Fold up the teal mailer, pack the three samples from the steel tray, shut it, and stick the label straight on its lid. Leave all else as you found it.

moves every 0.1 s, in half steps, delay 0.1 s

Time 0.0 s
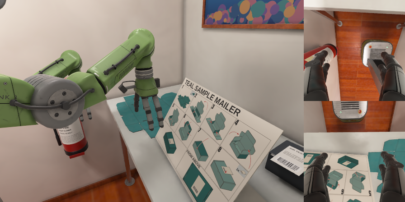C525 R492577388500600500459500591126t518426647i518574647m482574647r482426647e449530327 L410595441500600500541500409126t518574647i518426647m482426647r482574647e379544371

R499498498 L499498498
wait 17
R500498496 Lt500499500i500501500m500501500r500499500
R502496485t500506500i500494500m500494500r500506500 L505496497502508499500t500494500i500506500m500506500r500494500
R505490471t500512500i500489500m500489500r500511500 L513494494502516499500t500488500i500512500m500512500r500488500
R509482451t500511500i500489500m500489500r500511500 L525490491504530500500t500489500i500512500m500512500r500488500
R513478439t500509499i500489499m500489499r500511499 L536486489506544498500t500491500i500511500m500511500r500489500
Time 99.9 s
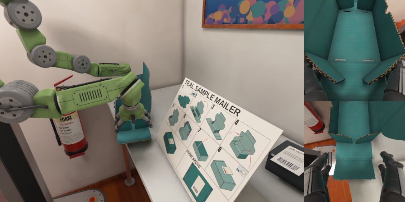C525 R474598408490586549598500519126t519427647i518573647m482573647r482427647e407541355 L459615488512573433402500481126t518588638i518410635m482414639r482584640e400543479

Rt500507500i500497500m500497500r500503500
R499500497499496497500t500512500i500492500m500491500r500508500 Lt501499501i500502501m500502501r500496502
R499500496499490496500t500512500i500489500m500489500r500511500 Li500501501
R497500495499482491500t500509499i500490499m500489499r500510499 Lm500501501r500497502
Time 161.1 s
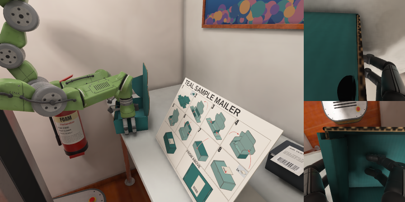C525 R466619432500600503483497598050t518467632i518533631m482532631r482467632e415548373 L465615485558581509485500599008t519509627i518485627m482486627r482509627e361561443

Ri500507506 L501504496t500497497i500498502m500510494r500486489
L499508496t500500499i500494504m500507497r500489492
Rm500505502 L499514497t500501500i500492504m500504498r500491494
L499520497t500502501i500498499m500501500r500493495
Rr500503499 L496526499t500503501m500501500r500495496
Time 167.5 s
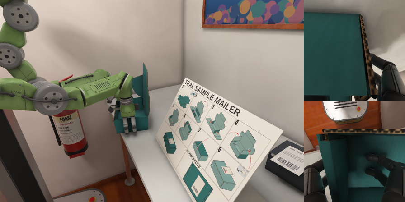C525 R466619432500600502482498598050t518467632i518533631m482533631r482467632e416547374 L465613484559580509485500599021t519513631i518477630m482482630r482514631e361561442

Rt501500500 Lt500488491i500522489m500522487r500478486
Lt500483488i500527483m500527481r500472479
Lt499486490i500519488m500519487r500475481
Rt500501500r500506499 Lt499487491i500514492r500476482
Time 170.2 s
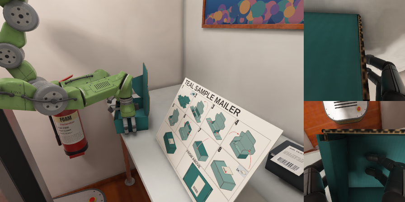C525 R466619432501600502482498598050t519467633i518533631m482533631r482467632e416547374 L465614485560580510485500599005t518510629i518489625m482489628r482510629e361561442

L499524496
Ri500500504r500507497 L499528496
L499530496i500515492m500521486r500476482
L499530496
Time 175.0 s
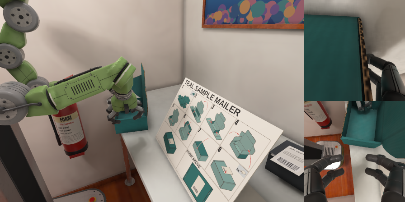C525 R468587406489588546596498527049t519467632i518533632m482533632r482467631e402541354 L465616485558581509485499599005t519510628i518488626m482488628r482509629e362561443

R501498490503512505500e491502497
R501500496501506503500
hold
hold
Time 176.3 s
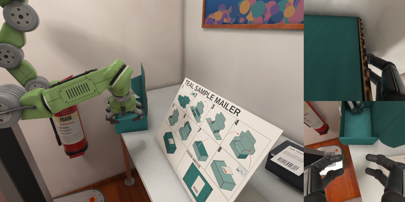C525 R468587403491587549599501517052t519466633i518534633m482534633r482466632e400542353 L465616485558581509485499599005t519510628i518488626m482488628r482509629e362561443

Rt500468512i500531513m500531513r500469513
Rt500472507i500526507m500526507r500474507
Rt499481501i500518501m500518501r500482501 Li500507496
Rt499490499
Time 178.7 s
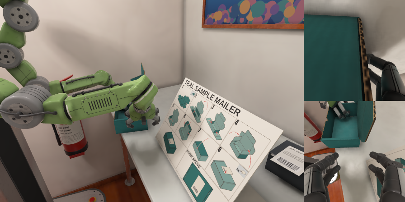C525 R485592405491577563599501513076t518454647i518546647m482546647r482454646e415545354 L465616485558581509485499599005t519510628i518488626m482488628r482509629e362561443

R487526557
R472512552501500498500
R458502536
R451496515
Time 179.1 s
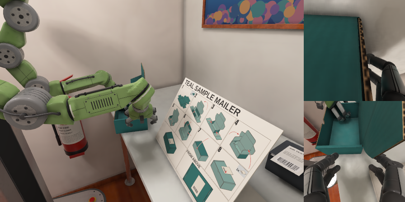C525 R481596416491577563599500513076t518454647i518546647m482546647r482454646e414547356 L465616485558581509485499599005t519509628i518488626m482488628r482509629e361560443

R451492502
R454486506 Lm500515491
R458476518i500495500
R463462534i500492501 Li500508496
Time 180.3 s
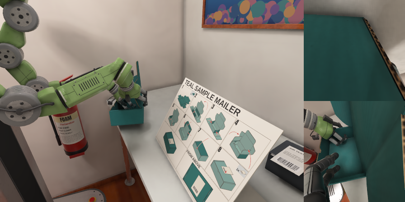C525 R476584440509576564599500485068t518454647i518537646m482546646r482454646e406545358 L466616485560580509485500599006t519510628i518488625m482489627r482511629e361561442

Ri500508500 Li500510495
R496510505498496499500i500507500
R478510490497486501500i500505500 Lr500481488
R462508475497476501500i500504500
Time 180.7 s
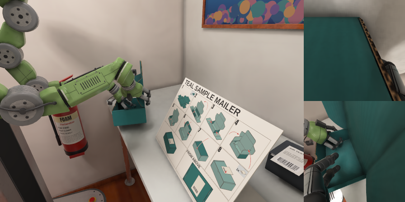C525 R478584441512576564598500482076t518454647i518546647m482546646r482454646e407545359 L466616485560580509484501599006t519509627i518487625m482489627r482511629e361561442

R451506458497470501500 Lr500482489
R444502441497466501500
R447498431497470501500m500496500
R457498426497478501500i500499500m500494500 Li500509496r500485491
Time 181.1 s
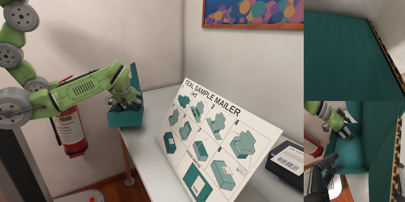C525 R467585431498576565600500503081t518454647i518551647m482550646r482454646e402545355 L466616484560580509485500599006t519510627i518488625m482486626r482508628e361561442

R471500435497484501500i500495500m500493500e471500486 Le500500500
R481500456499490502500i500492500
R489502475i500490500m500495500
Ri500489500m500498500 Lr500487492
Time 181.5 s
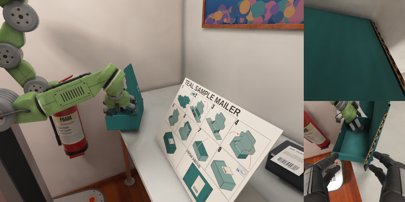C525 R461584418492576564599500513083t518454647i518553646m482545646r482454646e395544351 L465616484560580509487499599006t519511628i518489625m482485626r482507628e361560442

Ri500488500m500501500
Ri500487500m500502500
Ri500487500
Ri500487500m500502500
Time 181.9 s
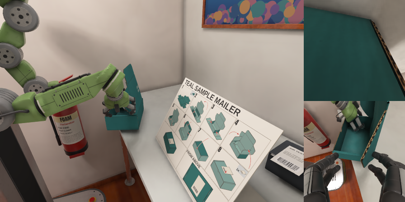C525 R461584418492576564599500513080t518454647i518550646m482545646r482454646e395544351 L465616484560580509487499599006t519511628i518489625m482485626r482507628e361560442

Ri500487500
hold
R499502502500498500500i500488500
hold
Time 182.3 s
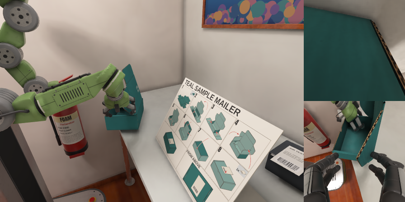C525 R461584418492576564599500513077t518454647i518547646m482546646r482454646e395544351 L465616484560580509487499599006t519511628i518489625m482485626r482507628e361560442

R501502503i500489500
R508502501
R515504499i500490500
R522504497
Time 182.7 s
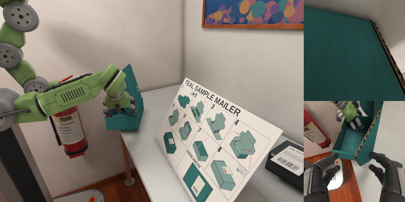C525 R462584417491576564599500514073t518454647i518543647m482546646r482454646e395544352 L465616484560580509487499599006t519511628i518489625m482485626r482507628e361560442

R527506494i500494500 Li500508495r500488493
R532506494i500496500
R533506490498500499500i500498500
R535504482496500499500i500501500 Li500509494m500518492
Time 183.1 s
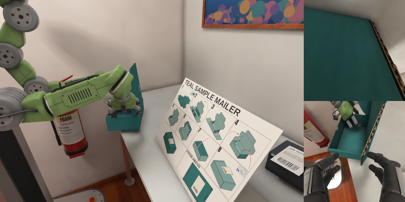C525 R468585416491576564599500514069t518454647i518539647m482546646r482454646e400544353 L465616484560580509487499599006t519511628i518489625m482485627r482508629e361561442

R536504474494500500500i500504500
R537504470i500507500
R537506470494500498500
R538506469494500498500i500504500
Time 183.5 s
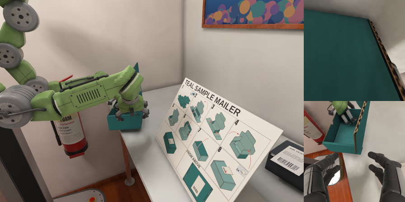C525 R476586410491578562599501514073t518454647i518543647m482546646r482454646e406544354 L466616484560580509486499599006t519511628i518489625m482486627r482508629e361560442

R536504470494500498500i500502500
R529504476494500498500
R520504484i500501500
R511502491
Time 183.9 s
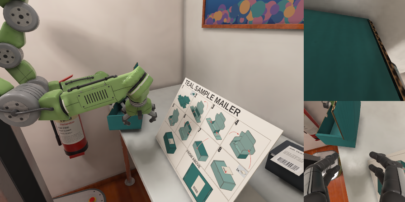C525 R483588404491580559599500514075t518454647i518545647m482546646r482454646e412543354 L466616484560580509486499599006t519511628i518489625m482486627r482508629e361560442

hold
hold
hold
hold
Rt500502500i500497500m500497500r500503500e498490499 L501510504499494502500e503486503
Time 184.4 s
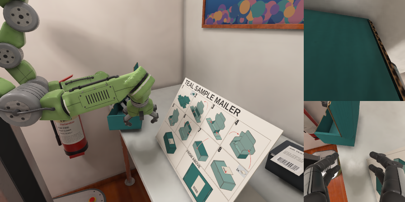C525 R484588403492581559599500514076t518454647i518546647m482546646r482454646e413543354 L466616484560579509486499599006t519511628i518489625m482486627r482508629e361560442

Rt500508500i500492500m500491500r500509500 L504510512502490501500e505486504
R500500500498496499500t500512500i500488500m500488500r500512500 L513508525506482500500e510496508
R500500500497492497500t500512500i500488500m500488500r500512500 L522506535508474501500e519506513
R500492500494484494500t500503500i500494500m500494500r500506500 L533506541506468500500e532506517
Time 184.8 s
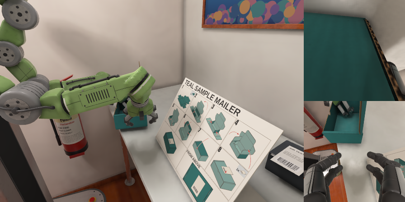C525 R484588403491581558599500516059t518463647i518537647m482537646r482463646e414542355 L468616488559579517477496597006t519510627i518488625m482487627r482509629e362559443

R501490498492476491500t500514496i500479495m500479495r500521495 L544504544507464498500e545504522
R501490498493470489500t500503500i500498500m500497500r500503500 L551504543504462499500e557502524
R501492498491468489500t500511498i500486497m500487497r500513497 L554504539503462499500t500493497i500510493m500515491e569500526
R499490497489468488500t500496502i500507502m500508502r500492502 L559504537502464501500
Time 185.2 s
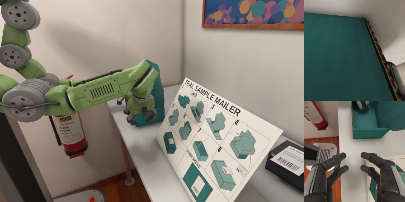C525 R484586402487585551594494534036t518473645i518525645m482525645r482475645e416541355 L477616498552578535453492588006t519510628i518488625m482488627r482509629e371559448

R499488497489468488500i500506501 L562504534501464498500
R499490497491466489500m500508502r500492502 L562504529501466498500
R499490497491466489500 L561504527501470498500
R499490497491468489500 L561504525501472498500
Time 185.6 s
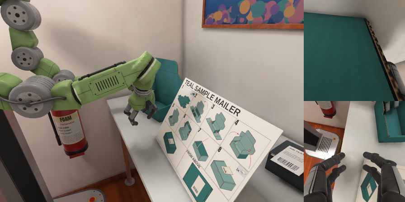C525 R484584401483589541582489557044t518470647i518530646m482530646r482470646e420539357 L490616505541578547432491573006t519510628i518488625m482488627r482509629e389558453

R499490497491468489500 L556504521501474498500
R499490497489468488500 L543504517501480498500
R499490497489468488500 L528504512501486498500
R499490497491466489500 L513504504
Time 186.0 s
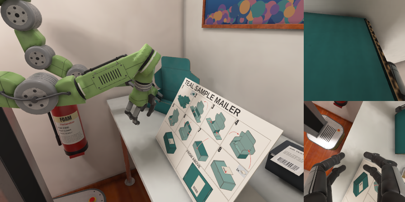C525 R484582400483594530564487576045t518470647i518531646m482531646r482469646e422537359 L501616509532578554421491561006t519510628i518488625m482488627r482509629e406553456

R497490497491466489500
R497490497492468487500
R497490497492468487500
R497492497489468488500
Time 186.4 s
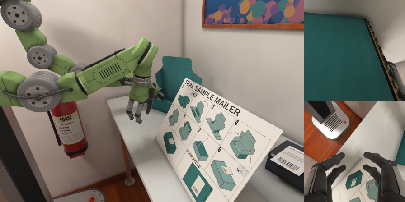C525 R484580399485597521542487590045t518470647i518531646m482531646r482469646e422537361 L502616510532578554420491560006t519510628i518488625m482488627r482509629e409551457

R499490497489468488500e499490508
R499490497491468489500e494486506 Le500504500
R497490497491468489500e492490506
R495492496489466488500e492498506
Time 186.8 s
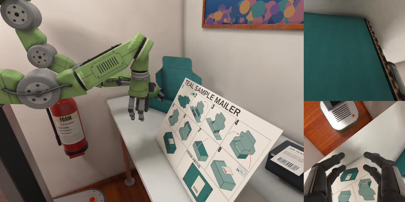C525 R484579399490599511518491598045t518470647i518531646m482531646r482469646e421535362 L502616510532578554420491560006t519510628i518488625m482488627r482509629e409551457

R497490497489468488500e490500503
R499490497491470489500e489500502
R497490495493474489500e491504501
R497494497496480492500e494508500
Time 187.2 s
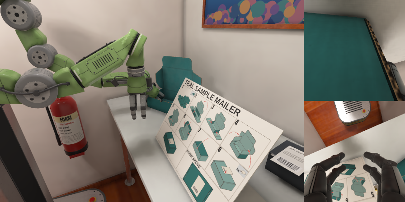C525 R483576398498600502494498600045t518470647i518531646m482531646r482469646e419535363 L502616510532578554420491560006t519510628i518488625m482488627r482509629e409552457

R498496499497488497500
hold
R498500499498498499500
R499500497
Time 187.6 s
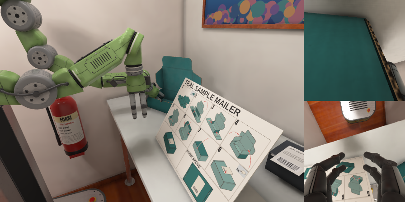C525 R483576397500600500486500599045t518470647i518531646m482531646r482469646e418535363 L502616510532578554420491560006t519510628i518488625m482488627r482509629e409552457

Lt499494498i500510493m500516490r500487494
hold
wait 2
R496498501
hold
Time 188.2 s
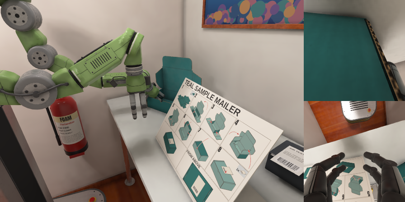C525 R483576397500600500486500599045t518470647i518531646m482531646r482469646e418536363 L502616510532578554420491560006t518510628i518489625m482488627r482509629e409552457

hold
hold
L497496501t500497499i500505497m500509496r500493497
L497488501t500500499i500501500m500501500r500499500
L498480499t500501500i500499500m500499500r500501500
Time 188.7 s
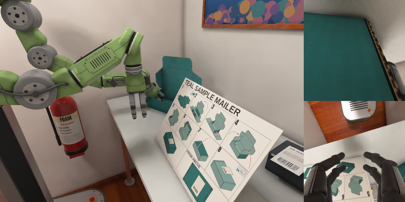C525 R483576397500600500486500599045t518470647i518531646m482531646r482469646e417535363 L502616510532578554420491560006t518510629i518489625m482488628r482509630e409552457

L498478499t500502500i500498500m500499500r500501500
L498484499t500502499i500497500m500498499r500502499
L498490499t500502499i500497500m500498499r500503499
L499484497496502499500t500510501i500490503m500490501r500512500
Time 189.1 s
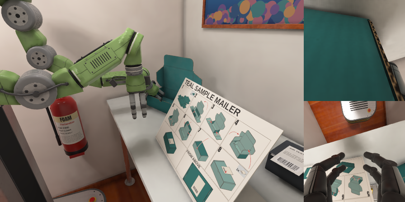C525 R483576397500600500486500599045t518470647i518531646m482531646r482469646e417535363 L502613510532578554420491559010t518513629i518487625m482486628r482511630e408552457

L499470497494506498500t500515502i500483506m500484502r500517501
L499442497491510495500i500485504m500487502r500515501
L495420496487512496500m500493502
L483428482479510506500i500498500r500504500
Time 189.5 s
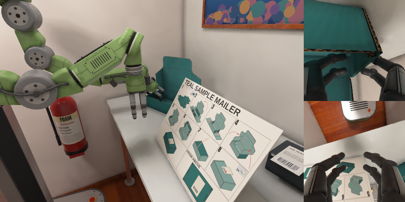C525 R483576397500600500486500599045t518470647i518531646m482531646r482469646e417535363 L502606509536579550423495563037t518527630i518473630m482473629r482525630e405552457

L469450466473508516500i500500501m500499501r500502500
L460468455473506525500t501501500
L457478445474510527500
L458482437479518525500
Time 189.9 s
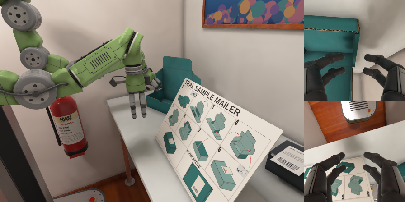C525 R483576397500600500486500599045t518470647i518531646m482531646r482469646e417535363 L496594503531589533427500568043t518529630i518471630m482471631r482529631e404547458

L455484432484526522500
L457484428489532520500
L457484428490534518500
L459486429489534520500
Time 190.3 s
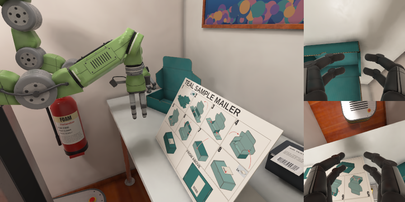C525 R483576397500600500486500599045t518470647i518531646m482531646r482469646e417535363 L487591488521596518441498580043t519530630i518471631m482471631r482529631e401545456

L459486429491534520500
L460486430492534518500
L460488432490532518500
L462488432490532516500
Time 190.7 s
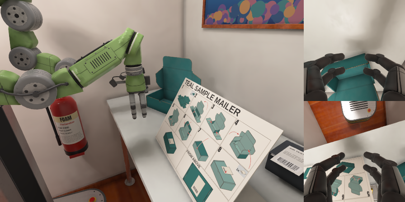C525 R483576397500600500486500599045t518470647i518531646m482531646r482469646e417535363 L478588473512599508463497593043t519530630i518471631m482471631r482529631e397543452

L464488437493528515500
L473492455494520513500
L482496473495514509500
L490498486
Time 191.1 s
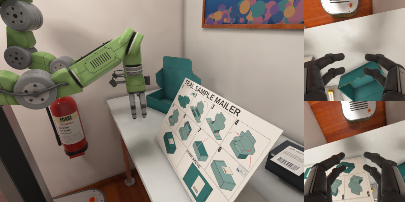C525 R483576397500600500486500599045t518470647i518531646m482531646r482469646e417535363 L471585460504600502482499598043t519530630i518471631m482471631r482529631e394540450

hold
hold
hold
hold
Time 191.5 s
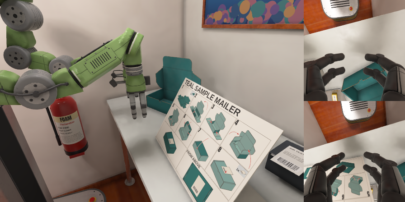C525 R483576397500600500486500599045t518470647i518531646m482531646r482469646e417535363 L470585458502600500485500599043t519530630i518471631m482471631r482529631e394540450

hold
L496498499
L497496497
L497496497
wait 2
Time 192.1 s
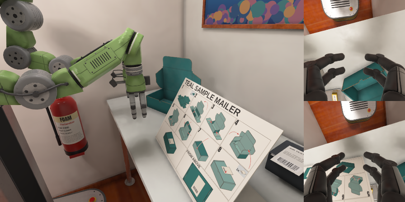C525 R483576397500600500486500599045t518470647i518531646m482531646r482469646e417535363 L470585458502600500485500599043t519530630i518471631m482471631r482529631e394539449

hold
Lt500504505i500495505m500495505r500505505
Lt500514512i500483513m500483513r500517513
Lt500528516i500467516m500467516r500533516
Lt500536512i500463511m500464511r500537511
Li500476504m500476504r500524504
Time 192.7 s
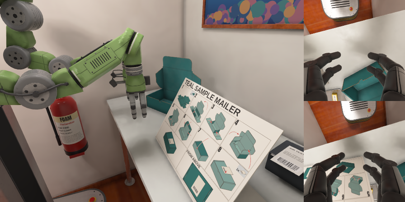C525 R483576397500600500486500599045t518470647i518531646m482531646r482469646e417535363 L470585458502600500485500599074t519544642i518454643m482454643r482546643e394539449

Lt499516500i500486500m500486500r500514500
Lt499507498i500495499m500494499
hold
hold
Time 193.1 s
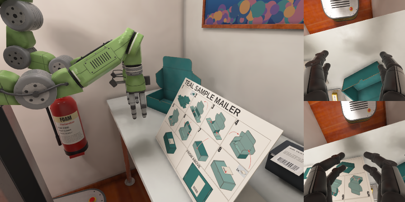C525 R483576397500600500486500599045t518470647i518531646m482531646r482469646e417535363 L470585458502600500485500599126t518572647i518427647m482427647r482574647e394539449

B503499506
B510497518
B518495531
B524493543
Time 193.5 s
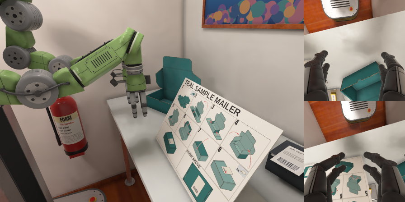C525 R484575400501600500483500599045t518470647i518531646m482531646r482469646e420535364 L469584460502600501483500599126t518574646i518426646m482426646r482574647e395539450

B530491554
B536490564
B539489570
B541489574
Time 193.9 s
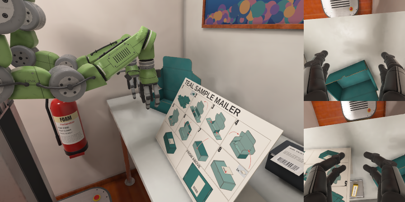C525 R495576419500600500468500595045t518470647i518531646m482531646r482469646e437535374 L471585477502600501468500595126t518574646i518426646m482426646r482574647e399539455

R497498501 B542489576
B541490574
B539490570
B535491564
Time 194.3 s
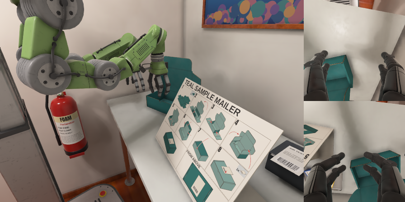C525 R505576449500600500448500585045t518470647i518531646m482531646r482469646e458535392 L469585500501600501447500585126t518574646i518426646m482426646r482574647e402539462

B530492555
B524493544
B518494532
B510497518
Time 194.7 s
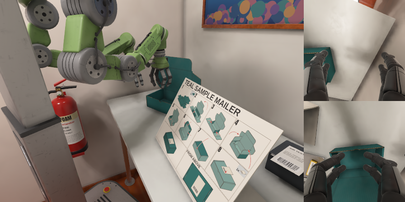C525 R508576473500600500434501575045t518470647i518531646m482531646r482469646e471535408 L463585517501600501434500575126t518574646i518426646m482426646r482574647e404539468

hold
hold
R507496490 Lt500497500i500502500m500502500r500498499 B500500500
R525498484 Lt500491500i500508500m500508500r500492499
